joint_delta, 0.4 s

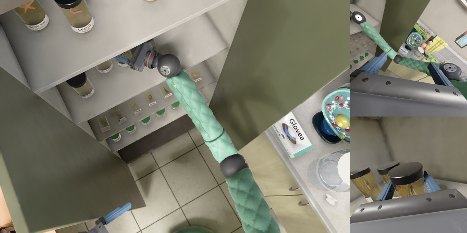R joints 41 15 -11 84 -113 42 -37, 1053 -183 104, 78 62 0, 62 -78 0, 68. L joints 63 32 -26 144 -87 73 39, 449 4 350, 10 -92 -38, -92 -23 32, 110. Torso joints 872. Camera 462 -98 1126, 23 -13 -96, -49 -87 0

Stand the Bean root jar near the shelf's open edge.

R508503499507491506517487 L501500500502500500502500
